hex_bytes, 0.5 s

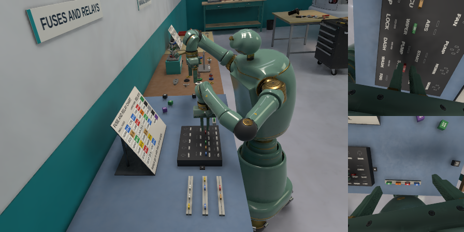R 68 507 1379, 0 100 0, -17 0 99, 110. L 105 685 1099, 0 100 1, -100 0 10, 15. Base. Camera 765, -4 48 88, 100 8 0

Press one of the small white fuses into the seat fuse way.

7FF804802800800800000D1D8E87C57FC80B802CC4800800800
